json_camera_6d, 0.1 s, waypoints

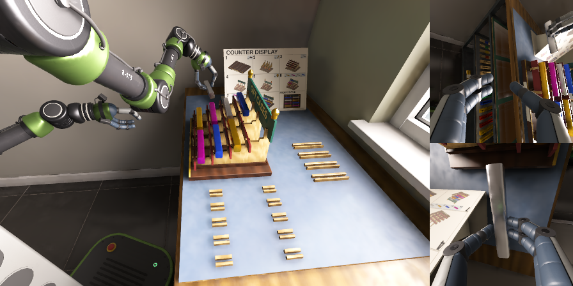R -35 -278 941, 23 74 63, -95 31 -1, 19, tips 0 -19 144, 12 17 147, -12 17 146. L -320 -89 777, 58 15 80, 76 -45 -47, 28, tips 0 23 146, 12 -22 147, -12 -22 146. Base. Camera 523, 1 -77 -64
{"right": {"position": [-0.035, -0.278, 0.941], "rotation": [0.210, 0.599, -0.773, -0.949, 0.314, -0.014], "gripper": 0.019, "thumb": [0.000, -0.019, 0.144], "index": [0.012, 0.017, 0.147], "middle": [-0.012, 0.017, 0.146]}, "left": {"position": [-0.320, -0.089, 0.777], "rotation": [-0.292, -0.879, 0.378, 0.759, -0.453, -0.468], "gripper": 0.028, "thumb": [0.000, 0.023, 0.146], "index": [0.012, -0.022, 0.147], "middle": [-0.012, -0.022, 0.146]}, "base": [0.000, 0.000, 0.000]}

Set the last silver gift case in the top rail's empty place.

{"right": {"position": [-0.020, -0.269, 0.850], "rotation": [0.192, 0.586, -0.787, -0.946, 0.325, 0.011], "gripper": 0.004, "thumb": [0.000, -0.010, 0.141], "index": [0.012, 0.009, 0.144], "middle": [-0.012, 0.009, 0.143]}, "left": {"position": [-0.320, -0.089, 0.777], "rotation": [-0.291, -0.880, 0.376, 0.763, -0.450, -0.464], "gripper": 0.028, "thumb": [0.000, 0.023, 0.146], "index": [0.012, -0.022, 0.147], "middle": [-0.012, -0.022, 0.146]}, "base": [0.001, 0.000, 0.000]}
